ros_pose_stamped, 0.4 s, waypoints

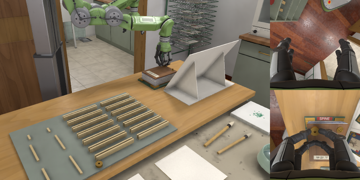R 602 -104 85, 0 0 -100, 59 -81 0, 17, tips 18 -16 145, 18 17 146, -18 5 141, -18 -5 141. L 438 355 168, 0 -1 -100, -94 33 0, 126, tips 19 74 147, 18 -74 147, -18 -74 147, -18 74 147. Base. Camera 352 -1447 651, 5 87 -49, 100 -5 2
right_pose: {position: {x: 0.6016, y: -0.1037, z: 0.0846}, orientation: {x: -0.951, y: -0.311, z: -0.002, w: 0.002}}
right_gripper: {position: 0.0170}
right_thumb: {thumb_x: 0.0181, thumb_y: -0.0164, thumb_z: 0.1453}
right_index: {index_x: 0.0184, index_y: 0.0166, index_z: 0.1456}
right_middle: {middle_x: -0.0184, middle_y: 0.0047, middle_z: 0.1410}
right_ring: {ring_x: -0.0184, ring_y: -0.0048, ring_z: 0.1410}
left_pose: {position: {x: 0.4380, y: 0.3548, z: 0.1681}, orientation: {x: 0.577, y: -0.817, z: 0.002, w: 0.003}}
left_gripper: {position: 0.1261}
left_thumb: {thumb_x: 0.0188, thumb_y: 0.0743, thumb_z: 0.1470}
left_index: {index_x: 0.0184, index_y: -0.0742, index_z: 0.1467}
left_middle: {middle_x: -0.0184, middle_y: -0.0738, middle_z: 0.1468}
left_ring: {ring_x: -0.0184, ring_y: 0.0737, ring_z: 0.1465}
base: {forward: 0.0000, left: 0.0000, turn_left: 0.000}

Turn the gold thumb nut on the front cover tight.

right_pose: {position: {x: 0.5985, y: -0.0876, z: 0.0836}, orientation: {x: -0.987, y: 0.160, z: 0.002, w: 0.002}}
right_gripper: {position: 0.0021}
right_thumb: {thumb_x: 0.0190, thumb_y: 0.0076, thumb_z: 0.1333}
right_index: {index_x: 0.0174, index_y: -0.0194, index_z: 0.1266}
right_middle: {middle_x: -0.0184, middle_y: -0.0183, middle_z: 0.1270}
right_ring: {ring_x: -0.0184, ring_y: 0.0182, ring_z: 0.1270}
left_pose: {position: {x: 0.4380, y: 0.3545, z: 0.1682}, orientation: {x: 0.577, y: -0.817, z: 0.002, w: 0.003}}
left_thumb: {thumb_x: 0.0188, thumb_y: 0.0736, thumb_z: 0.1465}
left_index: {index_x: 0.0184, index_y: -0.0741, index_z: 0.1467}
left_middle: {middle_x: -0.0184, middle_y: -0.0730, middle_z: 0.1469}
left_ring: {ring_x: -0.0184, ring_y: 0.0735, ring_z: 0.1464}
base: {forward: 0.0000, left: 0.0001, turn_left: 0.000}
